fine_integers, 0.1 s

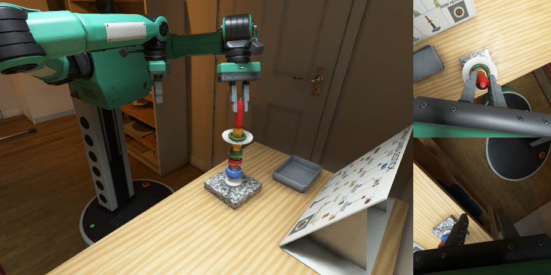R 385 -114 280, -1 0 -100, -74 67 1, 50. L 673 -100 297, 23 -23 -95, -73 -68 -1, 20. Base. Camera 911 -691 541, -44 76 -48, 86 51 2
38456,-11412,27966,12782,-28622,-76,5035,67282,-9964,29726,27332,-11910,4586,2013,0,0,0

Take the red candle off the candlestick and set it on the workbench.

38507,-11413,27987,9198,-29966,-103,5034,67301,-9956,29438,27345,-11907,4502,1766,-1,1,2
